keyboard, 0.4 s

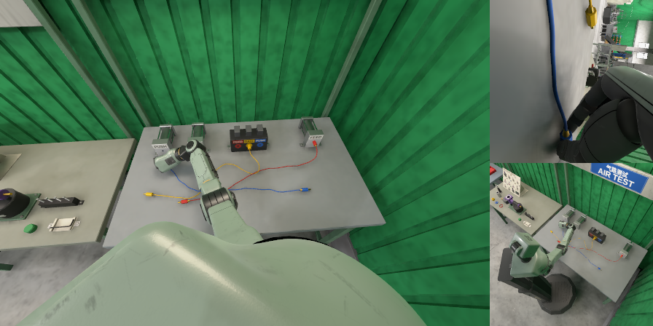R -434 774 561, -58 58 57, -70 0 -71, 3, tips 19 40 148, 21 71 150, 8 52 81, -14 49 72. Base. Head 43 54. Camera 790, 0 81 58, 100 0 0

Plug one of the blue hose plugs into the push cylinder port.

> d1 r19 s12 e6 x3 thumb 0 -6 2 index -1 7 3 middle 0 1 -3 ring 0 1 -3
